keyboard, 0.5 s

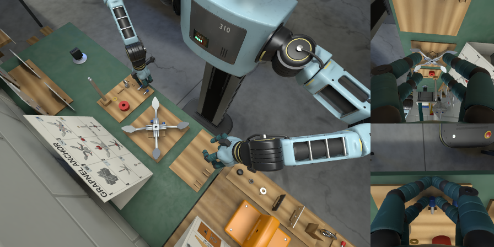R -193 828 575, -1 100 0, 76 0 -65, 0, tips 19 -6 130, 19 5 130, -19 11 131, -19 -12 131. L 111 605 157, -38 89 27, -58 0 -81, 30, tips 18 23 131, 19 -23 131, -19 -24 131, -19 23 131. Base. Camera 843, 3 92 38, 100 -3 0

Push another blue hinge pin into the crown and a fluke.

R> a9 r45 s13 q3
